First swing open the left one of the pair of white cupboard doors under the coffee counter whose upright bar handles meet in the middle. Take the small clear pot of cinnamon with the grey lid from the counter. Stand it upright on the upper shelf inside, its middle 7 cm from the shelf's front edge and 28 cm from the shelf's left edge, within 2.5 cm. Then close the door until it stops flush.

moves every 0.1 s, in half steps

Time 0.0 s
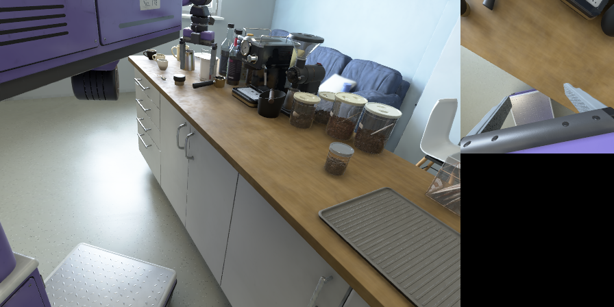C531 R476583537500600500597500477110e395538548

R499498498500500500460
R495500491500506500460
R488500479497514499460
R482504469496522500460
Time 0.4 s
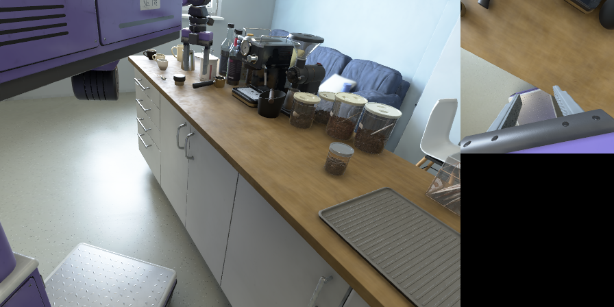C531 R474583534500600499595499470057e394539549

R474510462495530503473
R471516464495534503500
R471520468495534503500
R472524474497536502500e486518503
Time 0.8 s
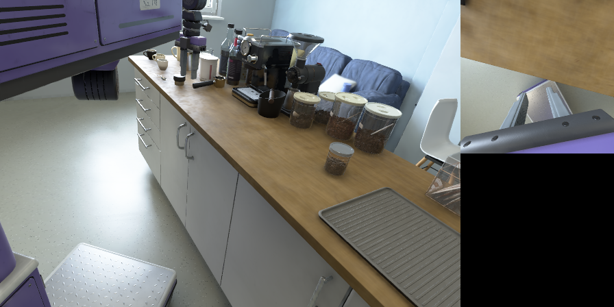C531 R468588527498600496585500447040e392545550

R471528482497536502500e475504496
R471534489498536501500e471512498
R472538495500536500500e472520500
R470544501502536499500e463514495
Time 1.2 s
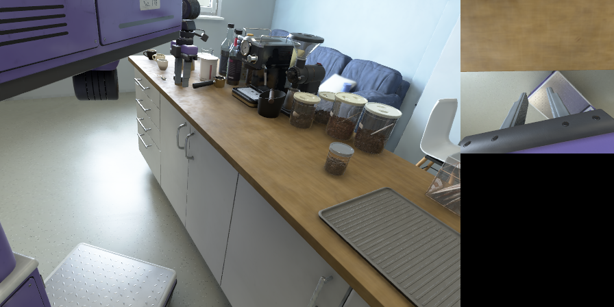C531 R462596526496600496567500426040e386548550

R472550507503534498500e461524496
R471554514504534495500e467564507
R471560518503536494500e464588509
R472566523504534491500
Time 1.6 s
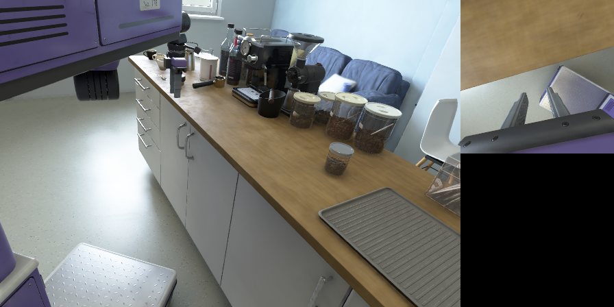C531 R456609529500600499545500411040e378560551

R471572526506532490500
R472576527507532487500
R472582532506530483500
R472586532506528478500e411598444
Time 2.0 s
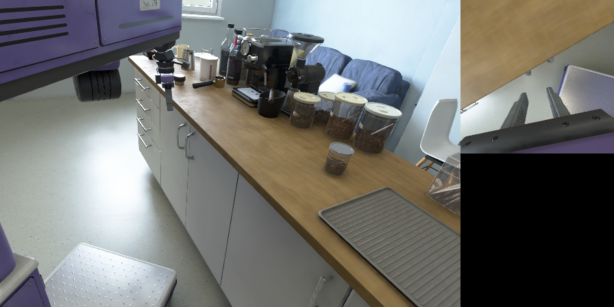C531 R449627536511599502523499403040e364582546

R473588529505526476500e404594428
R472590527506522474500e412610409
R474592526507518471500e418622390
R475588521506514469500e430616376
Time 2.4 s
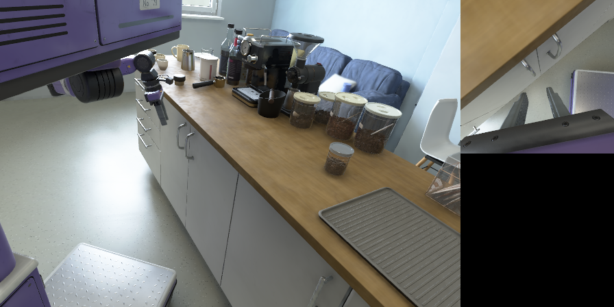C531 R443647542532595502507500400040e344605527

R478582514503510469500e445606370
R480568509502506471500
R484550504502504478500
R491528500502502487500
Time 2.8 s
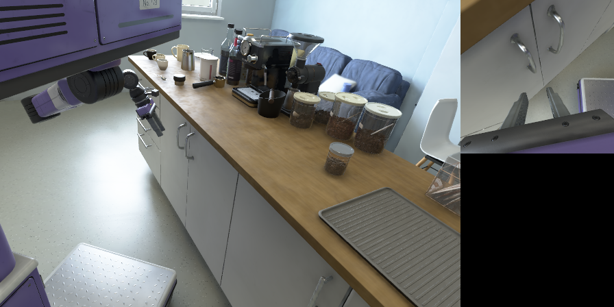C531 R440661543550587501502500400040e336624502

R497510499
hold
hold
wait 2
R502496499
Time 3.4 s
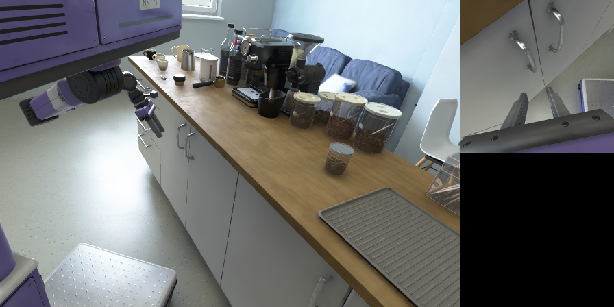C531 R439662543551586502503500400040e335626499

hold
hold
R503500498499500498500
R523508496499500494500
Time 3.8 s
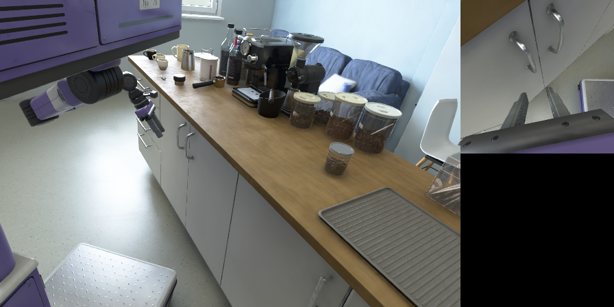C531 R440662543552586501502500400040e335626499

R546518497500500488500
R561524498501500486500
R565524498500500488500
R561518498500500491500
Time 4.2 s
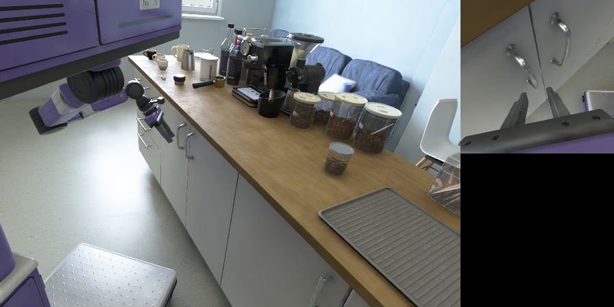C531 R453667543559581501502499400040e342634499

R549512498502500495500
R537508500
R527504499
R513500499
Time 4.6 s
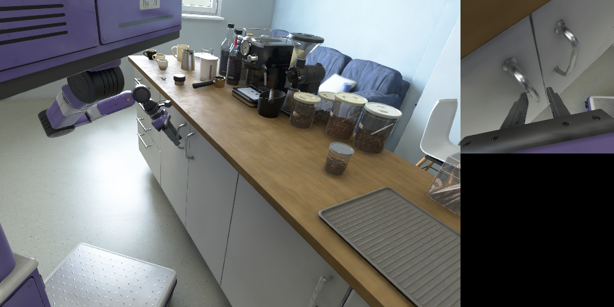C531 R460669543560580501502500400040e347638502

hold
R500498500
hold
R502498499500500500460
hold
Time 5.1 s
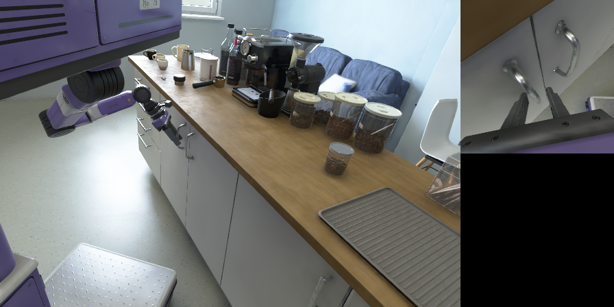C531 R461669543560580502502500400028e348638503

hold
R499498498
hold
hold
R498498497
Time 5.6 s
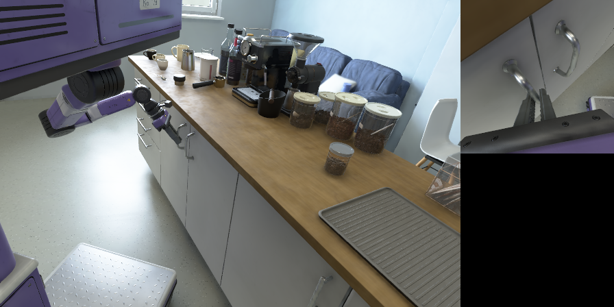C531 R460669543560580502502501400012e347638503

R486498492
R471498484497504499500
R449498478498506501500
R430498473499508503500
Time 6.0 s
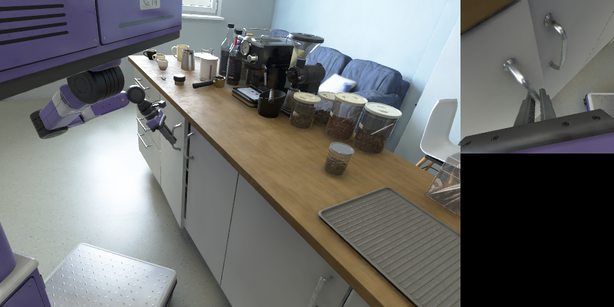C531 R453669540561579500499501400012e343637497

R410500470497508504500
R396500474497508504500
R390500479499508503500
R389500486499506503500
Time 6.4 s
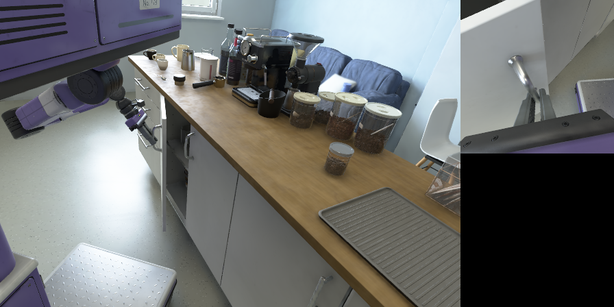C531 R431669535560580496493500400012e331630481

R389500494499506503500
R389500503
R389500510501502502500
R391500518501502502500
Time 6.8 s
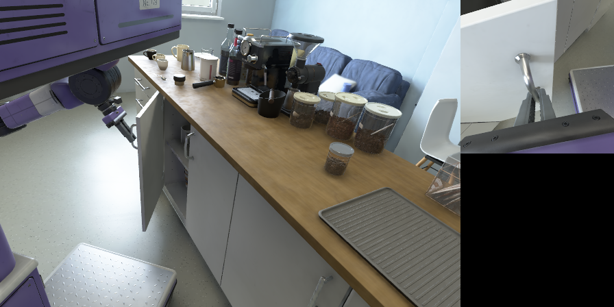C531 R407669536560580494489500401012e324622468

R393500526
R394500532500500500500
R395500541e487474505
R397500546e487472519
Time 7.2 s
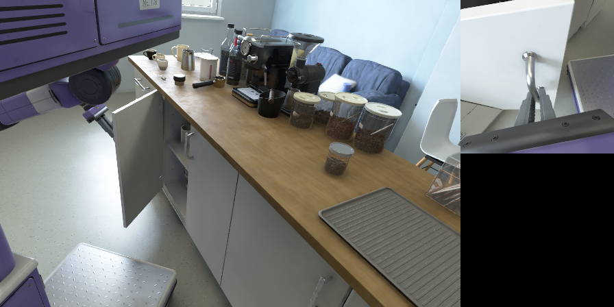C531 R384669543561579493488500401012e322617465

R402500555501496502500e492476530
R406500562500496500500e496480541
R410500569502496499500e498482554
R417500572502496499500e502482561
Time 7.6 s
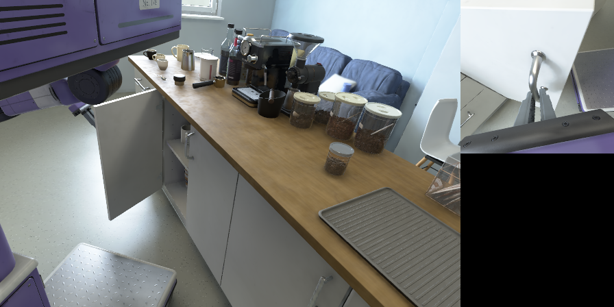C531 R364669557561579492490499401012e320612475

R430500571503496498500e506484563
R443500566
R460500552504496500500
R475500537
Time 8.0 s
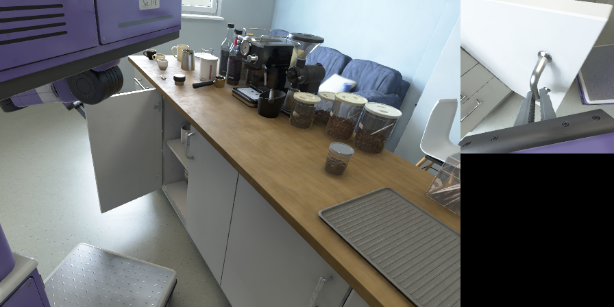C531 R352669569562578493491498400012e322608489

R488500520
hold
hold
hold
R504500503505498497518
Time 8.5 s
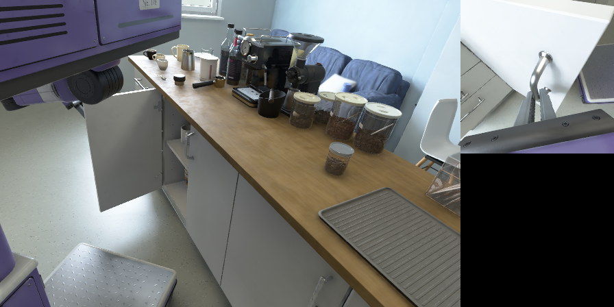C531 R351669570562578493491498400012e323608491

hold
hold
hold
R491494500
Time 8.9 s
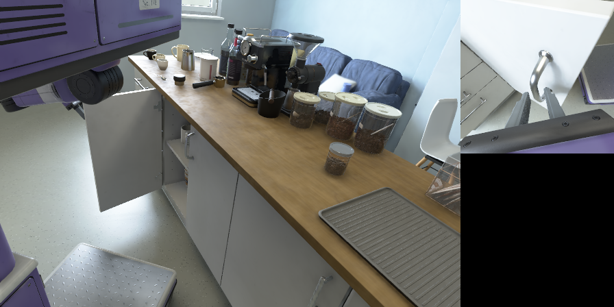C531 R351669571563578495492500400030e323609490

R473492501
R458486503
R450476505
R455462502e493466513
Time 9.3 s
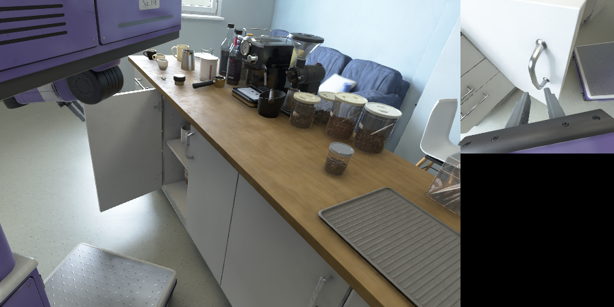C531 R342666572563577495492500400030e323606493

R466454496
R479440487499498498500
R490424478500496496500
R499420473500496496500e482472464
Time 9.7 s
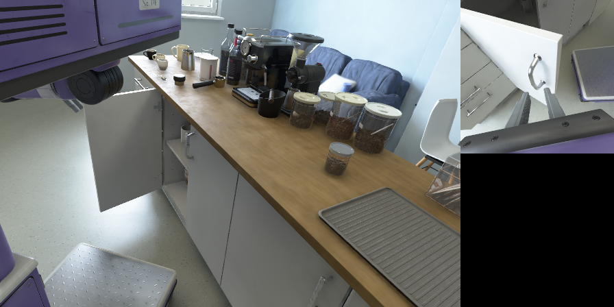C531 R338652568565576497494501400030e320600490

R508432473500496496500e484478468
R510454481500498496500e490484478
R506478490e496494493
R503494498499500498500
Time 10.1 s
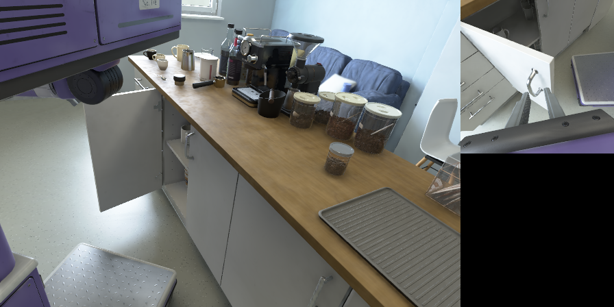C531 R339644565566575497495500400030e318596485

hold
hold
hold
R516468484501498497540
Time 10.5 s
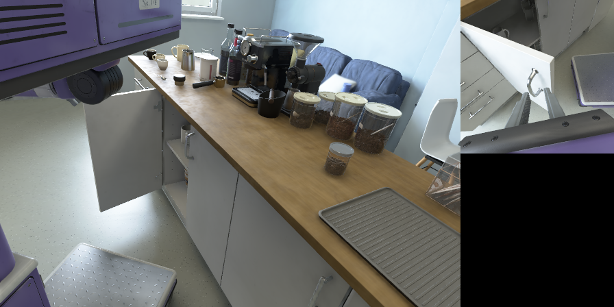C531 R339644565567574497496500400030e318596485

R533438470499498494540
R553424459500498491540e487486452
R572426457500500488540e489488451
R586432456500502488530e493498458
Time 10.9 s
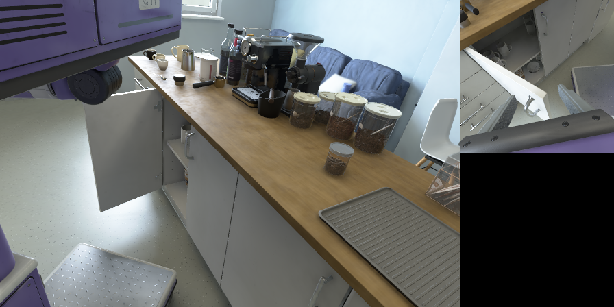C531 R352629556571570498497500400097e315594476

R595442461499504489500e498508467
R601452464499504489500e499508478
R606462464499506489500e500510484
R609470466499508489500e502516492
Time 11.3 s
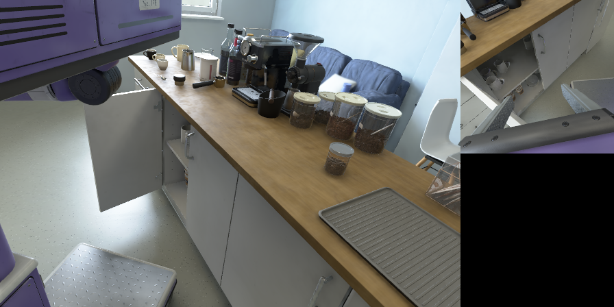C531 R374620548576565495493500400100e315595470

R611476470499508489500e504516503
R612480471500508491500e504518507
R612484471500508491500e505516518
R612488471500510491500e507518524
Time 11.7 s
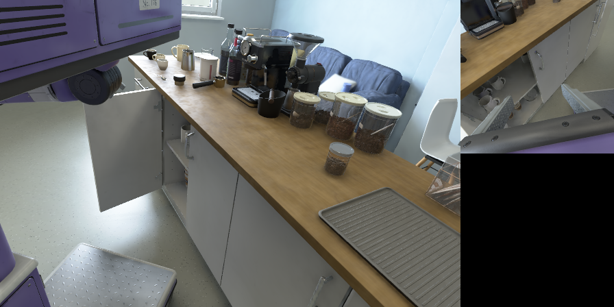C531 R397616542579561490487500401100e316598472

R614492470501510493500e509512536
R614494470499510494500e509514541
R612496471499510494500e512514550
R612498471499510494500e515512556
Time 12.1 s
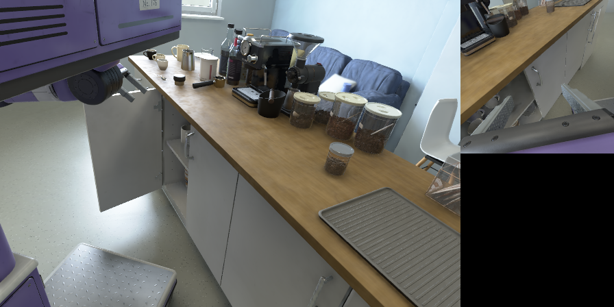C531 R422616536580557483479500402100e318601481

R614498470499510494500e517506564
R614500470500510496500e522506572
R611500470500510496500e527506577
R610500468500510496500e535504583
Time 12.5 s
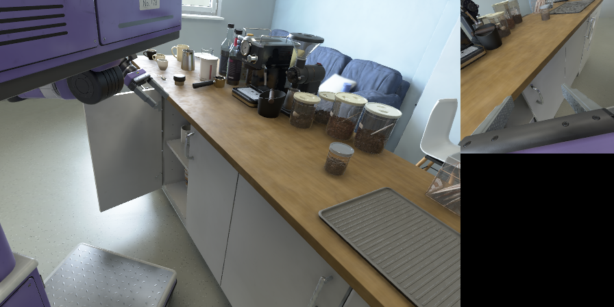C531 R445616529580555476472500404100e323601496

R612500467500510496500e544502590
R612500467500510496500e550496593
R611500465500510496500e558490596
R610500463500508496500e567486595
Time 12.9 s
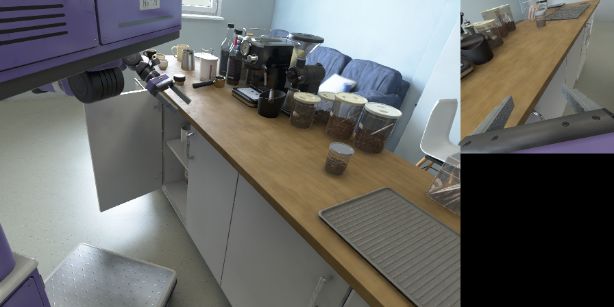C531 R469616521580552469464500407100e333600516

R611500461500508496500e579484596
R608500460499508498500
R608498460501508497500
R609498457501508497500e606480583
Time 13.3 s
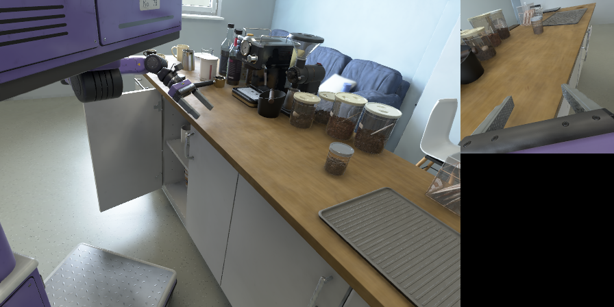C531 R492616512578551464458500409100e352596537

R608498455499508498500e614476576
R607496454499508498500e618474567
R606494452501506497500
R605492450502506499500
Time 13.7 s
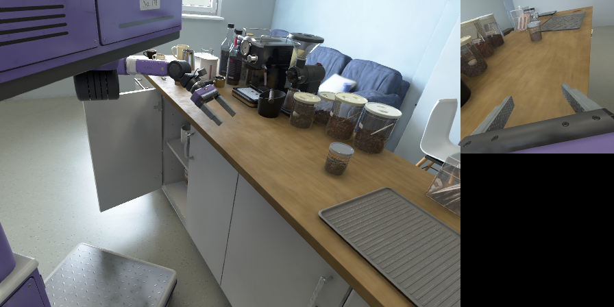C531 R515616502576550459453500412100e378591551

R604490448502506499500
R603490447502504499500e627482525
R600488446500504500500e625482515
R598486442e626482505
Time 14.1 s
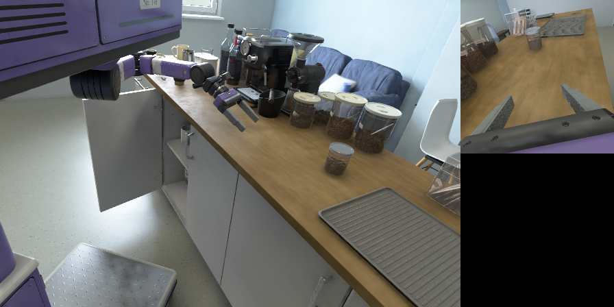C531 R536614490574550455449499414100e406587557

R599484440502502499500e626484496
R599482440e627482486
R596482439503500501500
R595480435
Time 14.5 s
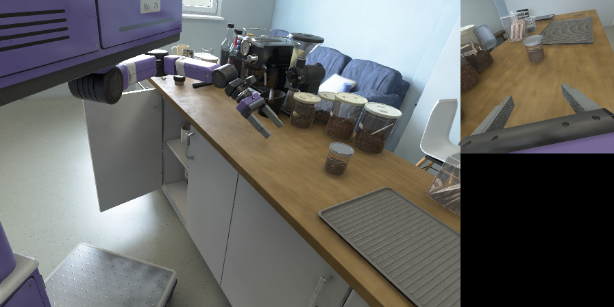C531 R557611477573552455448500415100e432584554

R594476434
R592478435501498502500e610476454
R589476434502496503500e608470446
R586476433504496503500e601470443
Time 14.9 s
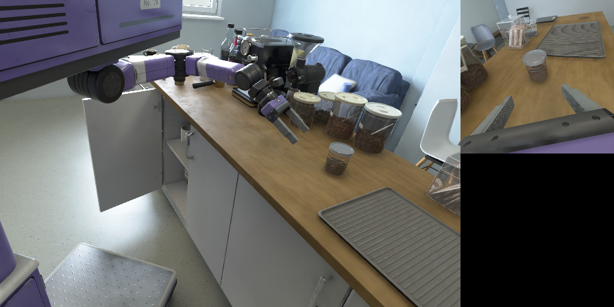C531 R576606462572554456449499414100e456579545

R579478437503494501500e589476441
R566478449503494501500
R547482462
R525490479
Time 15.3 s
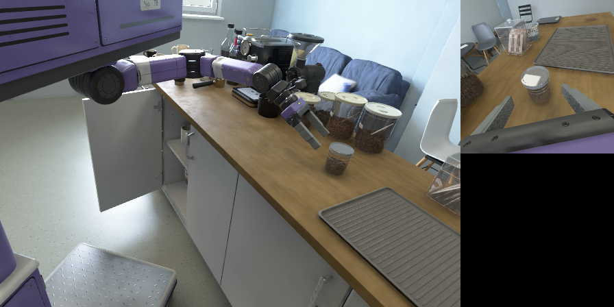C531 R589603452573555459451500413100e472575534

R508494493500498500500
R500496500
hold
hold
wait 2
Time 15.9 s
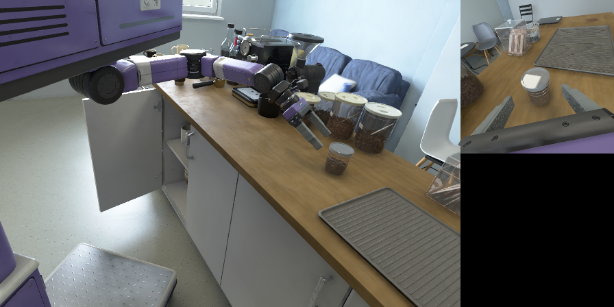C531 R589603452573555459452500412100e473574533

R497498502
hold
hold
hold
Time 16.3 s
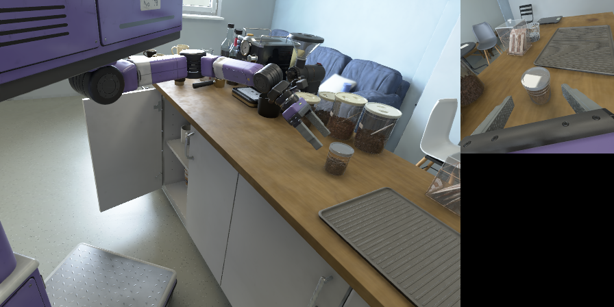C531 R589603452573555459452500412100e473574533

R518516487
R539536476
R551546469e543520458
R553544468
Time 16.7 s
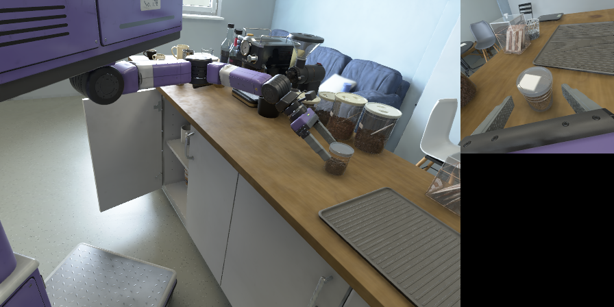C531 R598611447573555459452499413100e479578527

R548540471502500499500
R540532477
R530522483
R521514488
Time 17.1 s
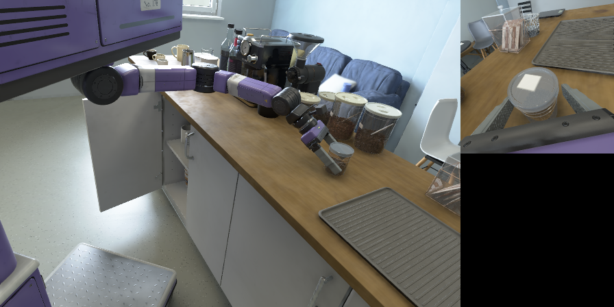C531 R606618443573555459451500413100e485582519

R509506492
hold
hold
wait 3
R499496498
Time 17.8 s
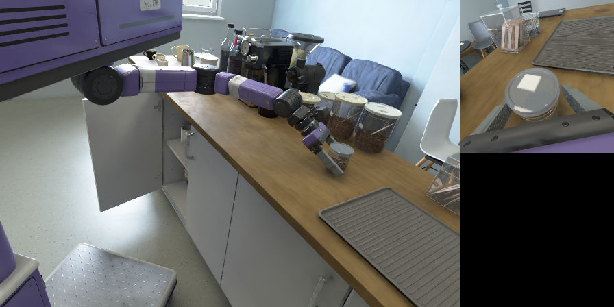C531 R607619442573555460451500413100e486583517

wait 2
R498496501
hold
R497496499500500500463
R499496498
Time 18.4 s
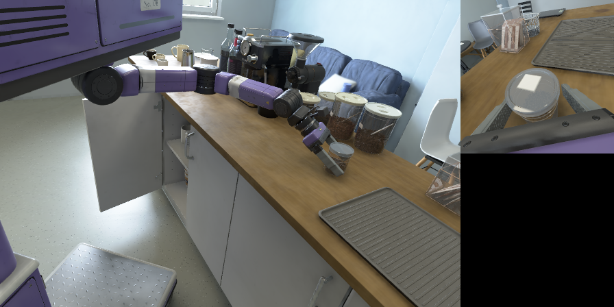C531 R607618442573555460452500413092e486583517

hold
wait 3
R497496499500500500496
hold
hold
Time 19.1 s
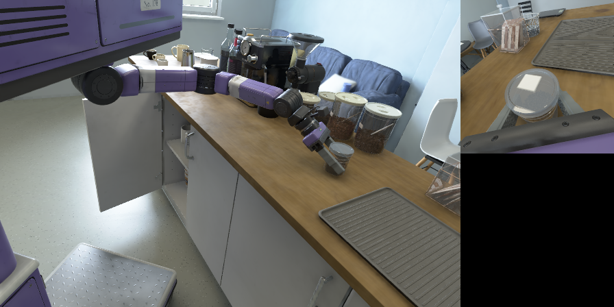C531 R607618442573555460452500413067e486583517

R497472502500500500505
R491448505e499468510
R482442508e492466514
R472450516e482472526
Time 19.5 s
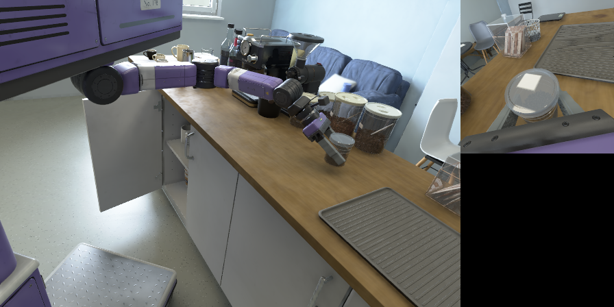C531 R604609444573555460452500412067e485578519

R453458531499502498500
R435464543500506500500
R421470556500506500500e432488570
R411474559500506500500e421486572
